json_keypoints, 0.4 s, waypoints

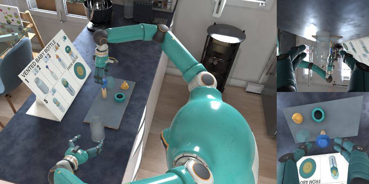R 557 -204 150, 1 0 -100, 0 100 0, 59, tips 0 -39 145, 12 38 146, -12 38 146. L 477 131 78, 0 -94 -35, 100 -1 0, 90, tips 0 54 146, 12 -53 147, -12 -53 147. Base. Camera 106 693 995, 20 -70 -69, -95 -32 4
{"right": {"points": [556.3, -204.6, 269.7, 557.1, -243.7, 149.6, 557.0, -164.4, 149.9], "thumb": [0.0, -38.6, 145.3], "index": [11.5, 37.8, 146.5], "middle": [-11.5, 37.8, 146.5]}, "left": {"points": [477.3, 243.9, 119.4, 531.8, 130.9, 78.2, 421.8, 131.6, 77.8], "thumb": [0.0, 54.2, 145.6], "index": [11.5, -52.9, 147.0], "middle": [-11.5, -52.9, 147.0]}, "base": [0.0, 0.0, 0.000]}

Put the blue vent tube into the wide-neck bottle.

{"right": {"points": [556.2, -204.5, 248.5, 557.0, -243.8, 128.3, 557.0, -163.9, 128.7], "thumb": [0.0, -39.7, 145.5], "index": [11.5, 38.2, 146.5], "middle": [-11.5, 38.2, 146.5]}, "left": {"points": [477.4, 243.9, 119.5, 531.9, 130.9, 78.3, 421.7, 131.7, 77.9], "thumb": [0.0, 54.3, 145.5], "index": [11.5, -53.2, 147.0], "middle": [-11.5, -53.2, 147.0]}, "base": [-0.1, -0.1, 0.000]}
